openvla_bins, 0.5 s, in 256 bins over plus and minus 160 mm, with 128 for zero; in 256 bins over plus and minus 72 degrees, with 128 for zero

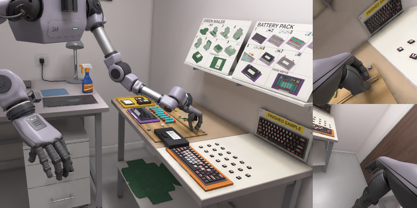R -276 155 676, -6 95 32, 92 17 -35, 96, tips 15 -12 123, 26 105 124, 5 106 125, -16 106 122, -40 102 103. L 205 128 1416, 1 94 34, -91 15 -39, 13, tips 15 -33 124, 22 -61 125, 5 -61 125, -11 -40 66, -27 -38 59. Base. Camera 593, 6 -95 -32

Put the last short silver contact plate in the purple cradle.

128 128 128 128 128 128 255 128 128 128 128 128 128 128 128 128 128 128 128 128 128 128 128 131 129 128 128 128 26 128 125 128 128 128 128 128 131 128 128 128 128 128 128 128 128 128 128
